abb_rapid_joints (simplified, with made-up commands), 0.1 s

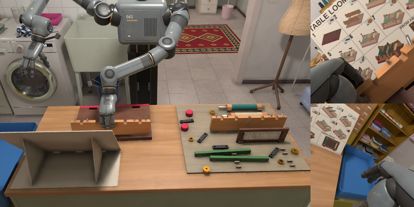R joints 51 135 -73 114 -79 33 -154, 419 -508 228, 1 -1 -100, 91 -42 1, 96, tips 17 -13 122, 29 106 123, 6 107 125, -18 107 121. L joints 74 -1 -73 49 33 -66 76, 675 -160 92, 5 0 -100, -100 -1 -5, 10, tips 17 -31 123, 24 -58 124, 6 -58 124, -13 -57 120. Torso joints 707. Base. Camera 1529 21 839, -80 4 -60, 4 100 1
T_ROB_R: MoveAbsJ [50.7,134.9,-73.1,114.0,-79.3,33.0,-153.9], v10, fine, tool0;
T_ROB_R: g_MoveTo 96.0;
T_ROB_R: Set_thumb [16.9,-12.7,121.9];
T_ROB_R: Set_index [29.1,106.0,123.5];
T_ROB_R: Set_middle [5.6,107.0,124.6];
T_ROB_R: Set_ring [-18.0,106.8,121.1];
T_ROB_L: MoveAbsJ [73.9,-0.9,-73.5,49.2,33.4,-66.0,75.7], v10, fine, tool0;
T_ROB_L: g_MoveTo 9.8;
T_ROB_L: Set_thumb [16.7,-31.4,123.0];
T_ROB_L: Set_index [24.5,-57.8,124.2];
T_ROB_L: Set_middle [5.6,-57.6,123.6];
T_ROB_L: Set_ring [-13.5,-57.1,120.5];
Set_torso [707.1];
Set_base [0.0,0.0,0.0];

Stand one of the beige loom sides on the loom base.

T_ROB_R: MoveAbsJ [50.4,133.5,-72.5,112.8,-79.8,33.7,-153.5], v60, fine, tool0;
T_ROB_L: MoveAbsJ [73.5,-2.6,-74.3,45.3,34.4,-64.2,74.8], v200, fine, tool0;
T_ROB_L: g_MoveTo 0.0;
T_ROB_L: Set_thumb [21.4,-69.0,105.0];
T_ROB_L: Set_index [22.5,-36.4,114.7];
T_ROB_L: Set_middle [5.6,-47.5,119.2];
T_ROB_L: Set_ring [-13.6,-52.2,118.7];
Set_torso [705.8];
